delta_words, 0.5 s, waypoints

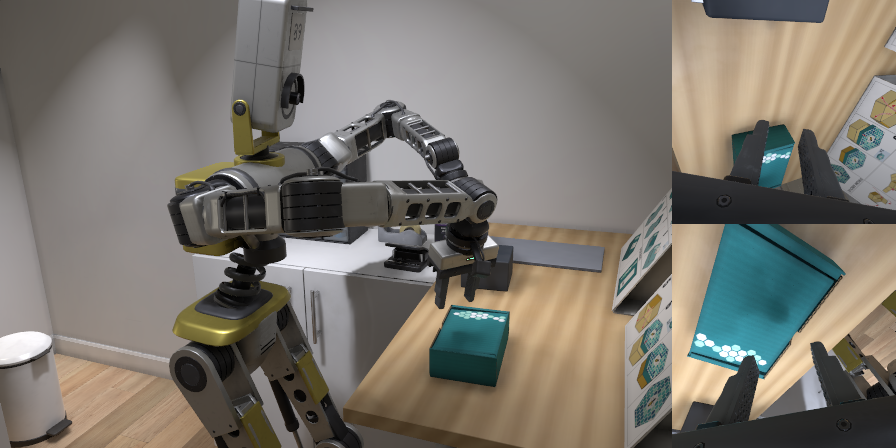R 196 465 1024, -7 95 30, -94 4 -34, 50. L 287 441 1272, 28 84 -46, 80 -47 -38, 30. Base. Camera 1450, -1 29 96, 100 4 0

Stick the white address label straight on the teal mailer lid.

R right 36 up 10 near 13 tipnear 9 ccw 30 tipright 7 close 19 L left 9 down 3 away 101 tipnear 12 cw 2 tipright 18 open 9 B500500500
